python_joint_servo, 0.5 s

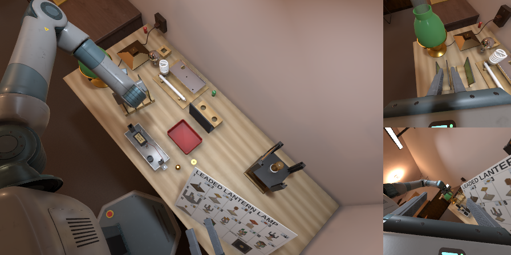R joints -15 17 3 121 -74 76 -15, 366 -83 1093, 13 99 4, 51 -3 -86, 128. L joints 69 73 -118 122 -140 93 161, 345 583 953, -5 64 -77, 100 8 0, 24. Torso joints 912. Base. Camera 334 -28 1927, 19 29 -94, 89 -46 3
right.servo_j([-0.256, 0.290, 0.057, 2.107, -1.285, 1.332, -0.265])
right.gripper.move(0.128)
left.servo_j([1.207, 1.270, -2.052, 2.133, -2.450, 1.628, 2.813])
left.gripper.move(0.024)
torso.move(0.912)
base.move(0.000, 0.000, 0.000)

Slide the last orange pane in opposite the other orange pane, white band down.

left.servo_j([1.177, 1.252, -2.063, 2.087, -2.469, 1.586, 2.824])
